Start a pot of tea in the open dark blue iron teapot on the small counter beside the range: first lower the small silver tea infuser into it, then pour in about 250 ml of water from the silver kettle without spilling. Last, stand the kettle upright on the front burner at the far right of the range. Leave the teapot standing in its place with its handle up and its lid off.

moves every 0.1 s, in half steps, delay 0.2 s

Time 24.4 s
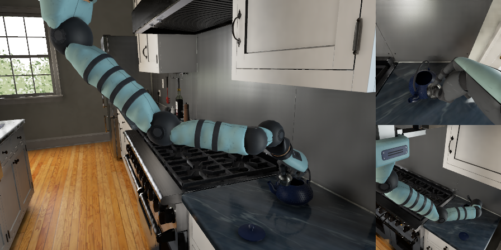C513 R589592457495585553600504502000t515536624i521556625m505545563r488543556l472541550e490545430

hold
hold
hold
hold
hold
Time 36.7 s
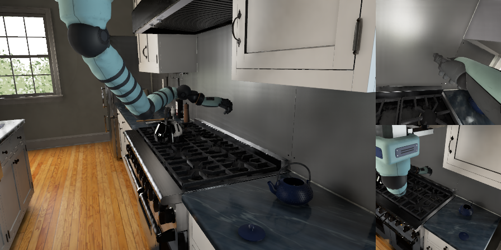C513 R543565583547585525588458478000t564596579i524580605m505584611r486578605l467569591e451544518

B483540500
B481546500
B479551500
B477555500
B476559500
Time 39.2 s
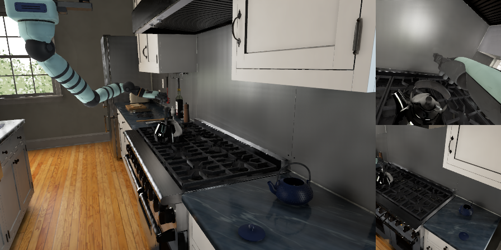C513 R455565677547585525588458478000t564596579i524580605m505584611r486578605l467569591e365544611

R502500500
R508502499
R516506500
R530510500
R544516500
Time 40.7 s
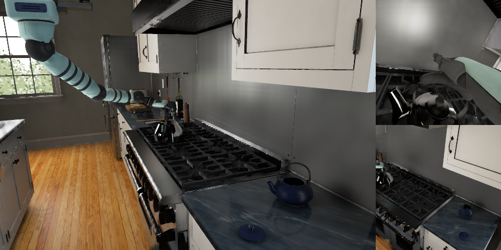C513 R469582681547585525588458479000t564596579i524580605m505584611r486578605l467569591e373536614

R499508504
hold
hold
Ri500495498m500495497r500494498l501496498
Ri499487493m500486492r501486492l502489493
Ri499487493m500486492
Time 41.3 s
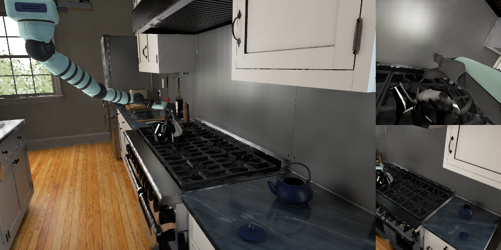C513 R468584682547585525588458478000t564596579i524580605m505584611r486578605l467569591e373534615

Ri499489492m500487491r501488491l502491493
Ri499490491m500489490r501490490l501492492
Ri499491490m500490490r501491490l500501501
Ri500492490m500491489r500492489
Ri500502502m500493489r500494489
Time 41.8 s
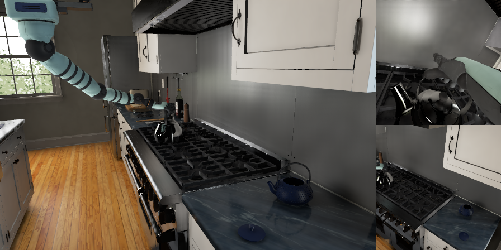C513 R468584682547585525588458478000t564596579i523562593m505564597r488559592l470554580e374535615

Rm500494488r500495492
Rm500493488r500501503
Rm500493488r500503506
Ri500499499m500497495r500500499l500498499
Ri500498498m500501500r500499499l500498498
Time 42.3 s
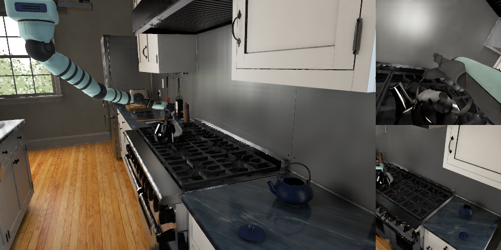C513 R468584682546585525588458479000t564596579i523562593m505552579r488552583l469559585e374535615

Rt498501500m500500499
Rt496502500i500497497m500500499r500499498l500498498
Rt495502499i500497497l500498498
Rt496502499i500497496m500500498r500499497l500498498
Rt496502499i500497496r500499497l500498498
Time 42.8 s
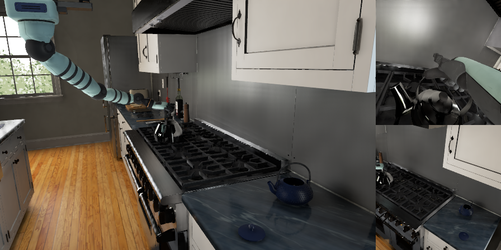C513 R468584682546585525588458479000t562597579i523560591m505550577r488552582l469556583e374535615

Rt496502499m500499497
Rr500499498
Rt497501500i500498497r500499498l500499499
R496496501m500500497r500499498
R496490503i500498497m500500497r500499498l500499499
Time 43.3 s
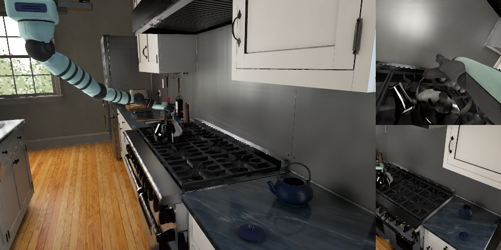C513 R468584682546585525588458479000t556600578i522557588m505549575r488551578l470554580e374534615

R498478502r500499498l500499499
R500460502i500498497m500500497r500499498
R505442503502500498500r500499498l500499499
R505434505i500498497m500500496r500499498
R501430504i500498496r500499498l500499499
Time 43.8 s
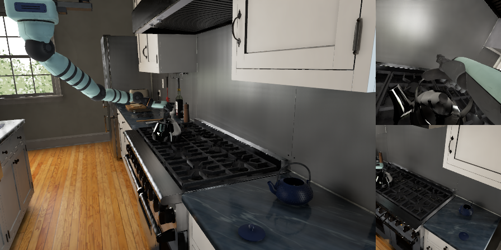C513 R468579681547585525588458479000t555600578i522554587m505547574r488549575l470553579e373536614

R498442502r500499498
R500462502m500500496r500499498l500499499
R502482500i500498497r500499498
Rr500500498l500499499
Rm500500496r500500498l500499499
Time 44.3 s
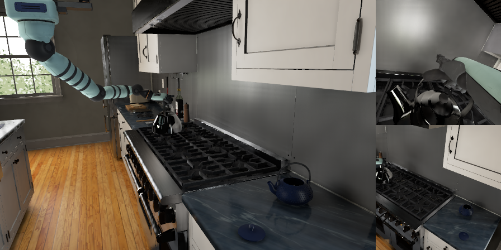C513 R468569681547585525588457479000t555600578i522552586m505545572r488548572l470552578e372537614

R501488504i500499496r500500498
Ri500499496l500499499 B500499500
Rm500501496r500500498 B501496500
Ri500499497r500500498l500499499 B503489500
Ri500499497m500501496r500500498l500499499 B506480500
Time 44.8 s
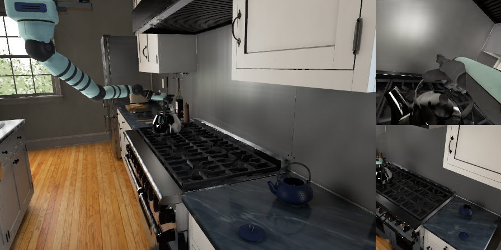C513 R468569681547584526588457479000t555600578i522550584m505544571r488547571l471551577e373537614

Rm500501496r500500498 B508472500
Ri500499497l500499499 B510465500
R502492500i500499497m500501496r500500498 B512459500
Ri500499497r500500498 B513452500
Ri500499496m500501496r500500498l500499499 B515447501
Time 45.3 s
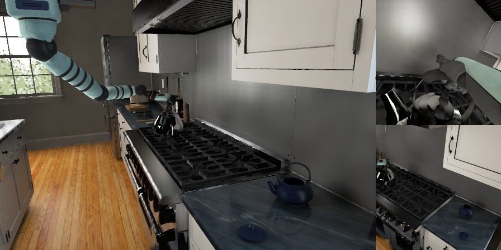C513 R478569668548584526588457479000t555600578i522548583m505543569r488546569l471550575e383536600

Rm500501496r500500498 B516442501
R501490504499500504500i500499497 B517439500
Ri500499497m500501496l500499499 B518436500
Ri500499497r500500497 B519434501
Rl500499499 B519433501
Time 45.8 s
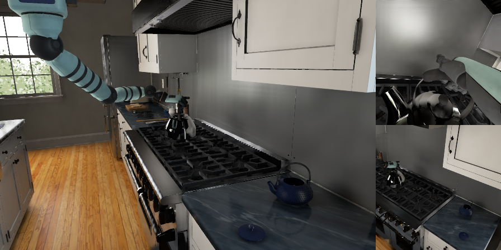C513 R498569641547585525588458479000t555600578i522547581m505541568r488545568l471549575e403536573

Rm500501496 B518433500
Ri500499496r500500498l500499499 B518434500
Rm500501496 B518436500
Rt503499500i500499497 B517439500
Rt502499500r500500498l500499499 B516443501
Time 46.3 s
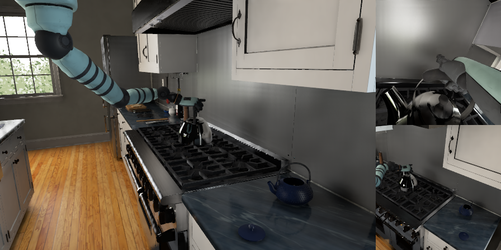C513 R520569610547585525588457479000t555600578i522545580m505540567r488544567l471548574e425536543

Rt501499500r500500498 B515448501
Rt499500500m500502496 B513453500
R500492502499500504500i500499497r500500497l500499499 B511459500
Rt503499501m500501496 B510466500
Rt502499500 B508473500
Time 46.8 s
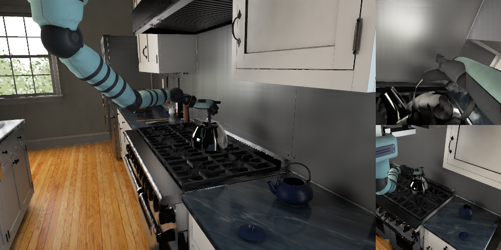C513 R537569587546585525588458479000t556599578i521545579m505540566r488543566l471547573e442536520

Rt501500500i500500495r500500497l500499499 B506481500
Rt498501499 B503489500
Rt499500500i500499497m500502496
Rt502499501i500499497l500499499
hold
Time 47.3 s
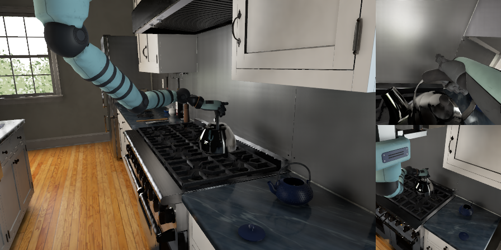C513 R543569579546585525588458479000t557599578i521544578m505539566r488542565l471546572e448536512

Rt500501500r500500497l500499499
Rt498501499i500500496m500502496
Rt501499500m500502496l500500499
Rt505498501
Ri500500496l500500499
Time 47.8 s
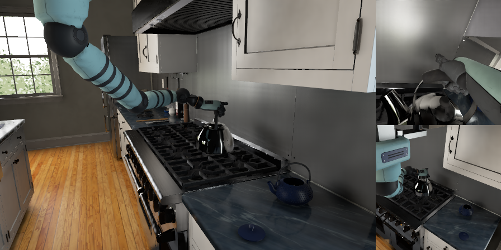C513 R543569580546585525588458479000t558599578i521543578m505538565r489541564l472545571e448536512

Rt500500501
Rt499500500m500502496r500501497
R499492496t501499500
R497490490l500500499
R491488479i500500496
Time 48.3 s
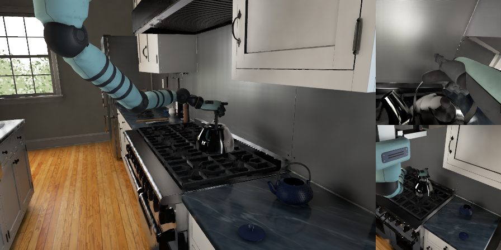C513 R543569579546585525588458479000t562597579i521543577m505538564r489541563l472545570e448536512

R482492460m500502496
R476496441498498502500
R470496425
R466492418l500500499
R464490414t499500500i500500496m500502496r500501497
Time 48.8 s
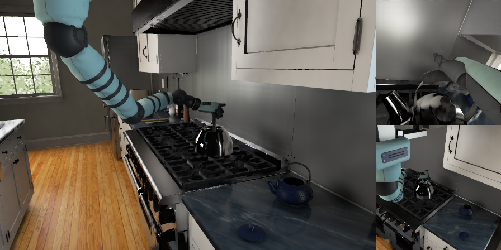C513 R537570566546585526588458480000t564596579i521542577m505538564r489541563l472545569e443550501

R465492410498498502500t500500501m500502496
R471494405
R477494404l500500499
R481494408r500501497
R487496405498498502500i500500496m500502495
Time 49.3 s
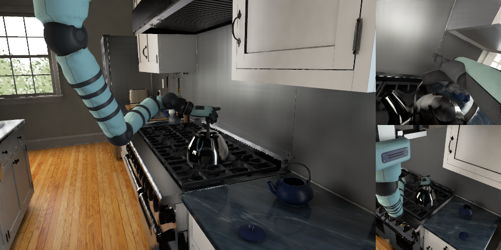C513 R528570541546585526588457481000t565596580i521542576m505537564r489541563l472545569e435564481

R495496402i500500496r500501497
R501496401498498502500l500500499
R503494403
R504496400500498502500
R508498400498498502500
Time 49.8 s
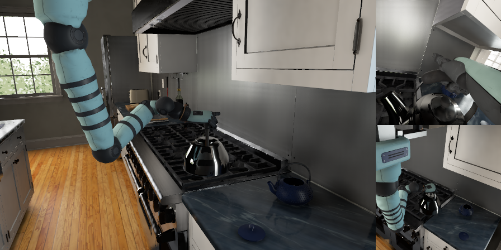C513 R526571514546584527589457483000t565596580i521542576m505537563r489540563l472545569e428572461

R515496401498498502500i500500496r500501497l500500499
R525494404
R532496407500498502500m500503495
R538498412498498500500
R543498415498498500500
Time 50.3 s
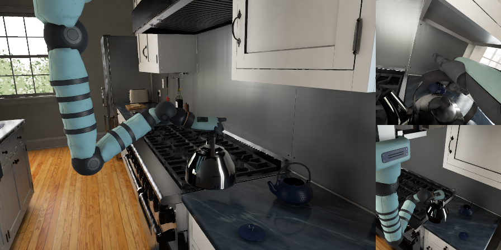C513 R531572488546584528589457485000t565596580i521541576m505537563r489540562l472545568e418574445

R552496420498498502500
R562494423498498502500r500501497l500500499
R568492424i500500496
R569496426500496502500m500503495
R569496430
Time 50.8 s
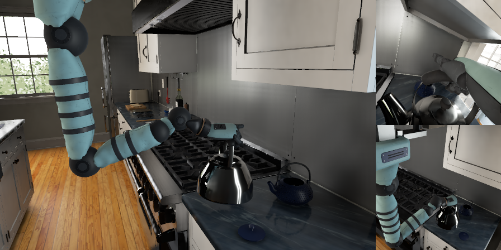C513 R546574466546584528589456486000t564596580i521541576m505537563r489540562l472544568e422574444

R571496432498498502500
R576494437
R581492440498498502500i500500495r500501497l500500499
R585490446
R588492452498498502500m500503495
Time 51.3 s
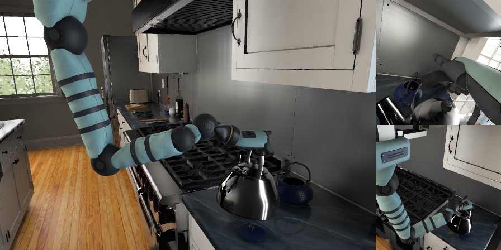C513 R566575448546584530589456489000t564596580i521540575m505536562r489539561l472544568e442570438

R591494457
R589494459498498502500
R590492461
R590490463r500502497l500500499
R582490468i500501495
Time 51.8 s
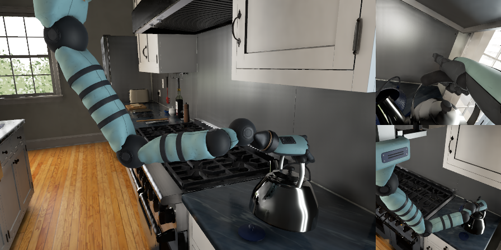C513 R590576436545584531589456490000t565596580i521539574m505535561r489538560l472544567e464559430

R565490475496500503500m500503495
R544490482r500501496
R526492486
R511492492498500502500
R506488497l500500499
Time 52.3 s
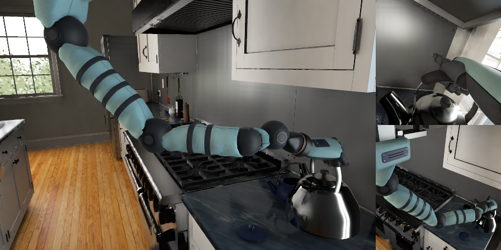C513 R605577430545584531589455491000t565596580i521539574m505536561r489538560l472544567e479548425

hold
hold
hold
hold
hold
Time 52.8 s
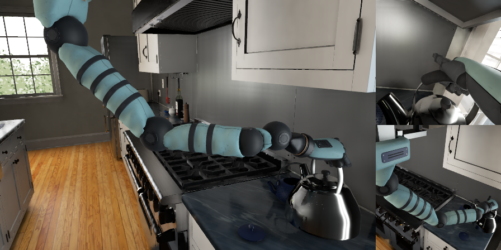C513 R606576430546583531589455491000t565596580i521539574m505536561r489538560l472544567e479547425

hold
hold
hold
Rl500500499
hold
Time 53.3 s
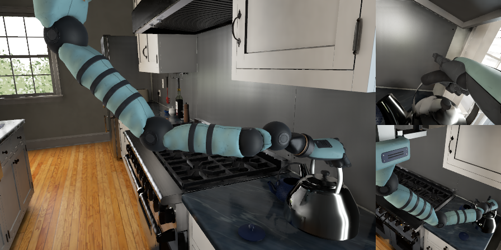C513 R606576430546583531589455491000t565596580i521539574m505535561r489538560l472544567e479548425

hold
hold
hold
hold
hold
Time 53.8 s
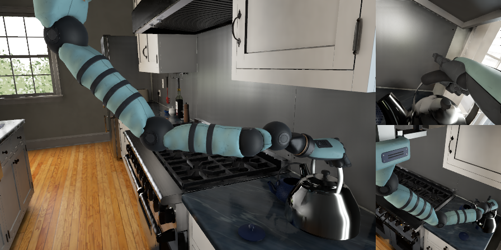C513 R606576430546583531589455491000t565596580i521539574m505535561r489538560l472543567e479547425

hold
hold
hold
hold
hold
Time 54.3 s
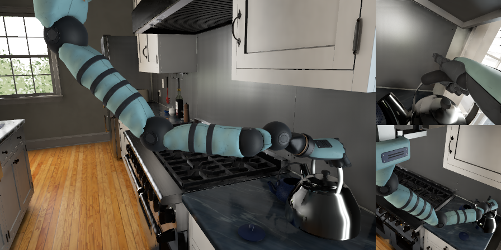C513 R606576430546583531589455491000t565596580i521539574m505535561r489538560l472543567e479548425

hold
hold
hold
R502490500
R503490504494502503500
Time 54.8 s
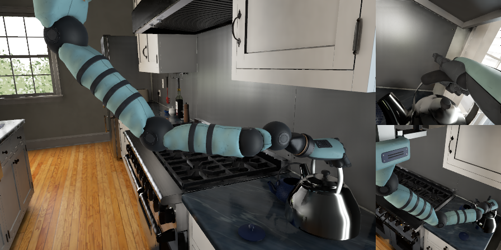C513 R606576430546583531589455491000t565596580i521539574m505536561r489538560l472543567e479548425

R503488510490502503500
R504484518486502504500
R508482525482504502500l500500499
R508484529478506503500
R506486531474506504500
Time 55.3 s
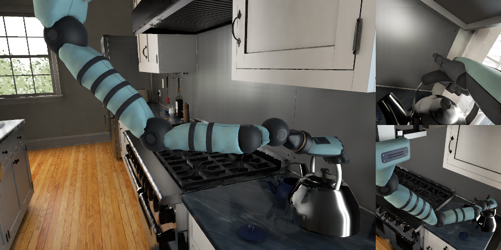C513 R606575433547585523588454493000t565596580i521539574m505535561r489538560l472543567e478549429

R504484532474504502500
R502486532474502502500
R502488530474500504500
R504488530474500504500
R504490530474500504500
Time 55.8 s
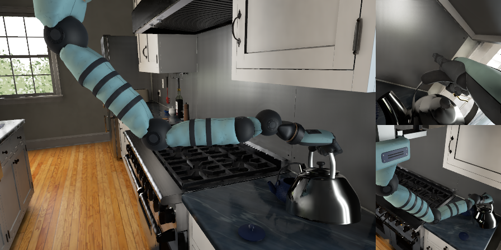C513 R607575441547588503588453500000t565596580i521539574m505535561r489538560l472543567e477551439

R502492530474500504500
R502494528474500502500
R502494528472498502500
R502496530474498504500
R504494528476500503500
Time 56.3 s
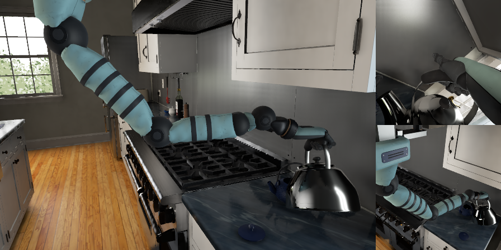C513 R607575448548587485588454511000t565596580i521539574m505536561r489538560l472543567e477551447

R503494520480500503500
R502494512484500502500
R503492506488500504500
hold
R502488500492500503500
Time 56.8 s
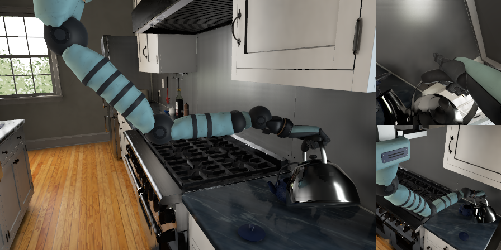C513 R607576452547584475588455516000t565596580i521539573m505536562r489538561l472543568e478550452

Rt500499500
hold
hold
hold
R504490501
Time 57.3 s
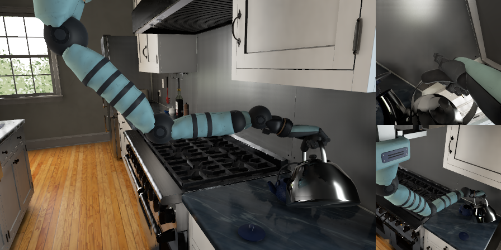C513 R607576452547584474588456517000t564596579i521539573m505536561r489538561l472543568e478550452

R506488501
R506488499
hold
hold
hold
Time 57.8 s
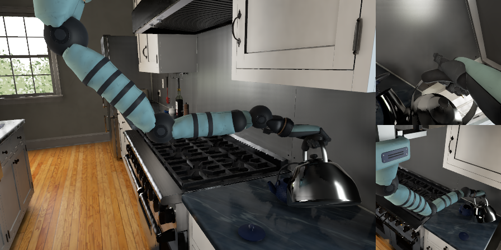C513 R608576452547584474588456517000t564596579i521539573m505536561r489538561l472543568e478550452

hold
hold
hold
hold
hold
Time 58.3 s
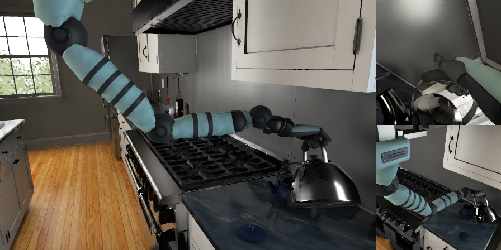C513 R608576452547584474588456517000t564596579i521539573m505536561r489538561l472543568e478550452

hold
hold
hold
hold
hold
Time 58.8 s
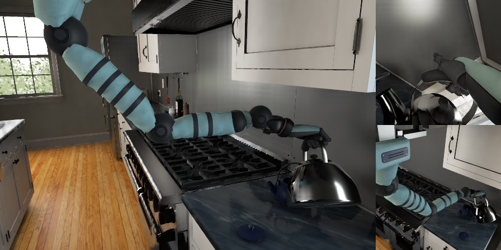C513 R608576452547584474588456517000t564596579i521539573m505536561r489538561l472543568e478550452

hold
hold
hold
hold
hold
